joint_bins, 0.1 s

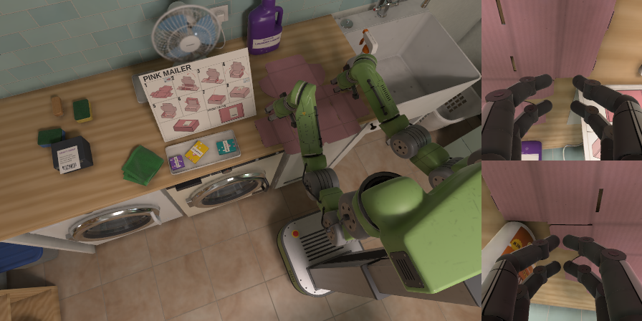R joints -10 4 59 46 24 -110 -45, 640 -151 964, 34 -14 -93, 5 99 -13, 3, tips 19 -9 146, 18 9 147, -18 9 146, -18 -9 146. L joints -6 -3 54 68 35 -127 -39, 588 186 986, 32 14 -94, -7 99 12, 23, tips 18 20 147, 18 -19 146, -18 -20 147, -18 20 147. Torso joints 760. Base. Camera 64 549 2021, 34 -14 -93, -34 -94 2

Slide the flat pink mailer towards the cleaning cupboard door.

128 135 124 124 127 131 127 5 128 128 128 128 128 128 128 128 128 128 128 128 127 145 117 115 121 140 123 49 128 128 128 128 128 128 128 128 128 128 128 128 128 128 128 128
